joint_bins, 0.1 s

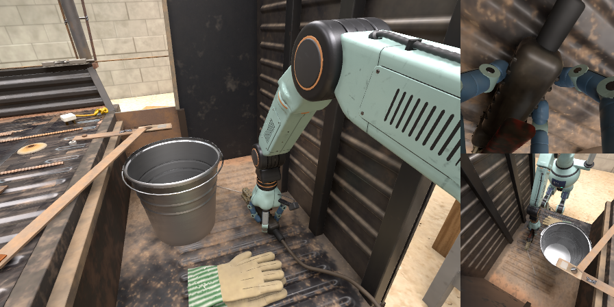R joints 1 58 74 0 33 -95, 586 -8 26, 2 0 -100, -8 100 0, 41, tips 0 -38 147, 21 13 145, -18 14 142. Torso joints 21. Camera 59 235 593, 85 -22 -47, -28 -96 -5

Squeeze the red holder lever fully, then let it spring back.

131 122 144 131 119 123 47 128 128 128 128 128 128 128 128 128 128
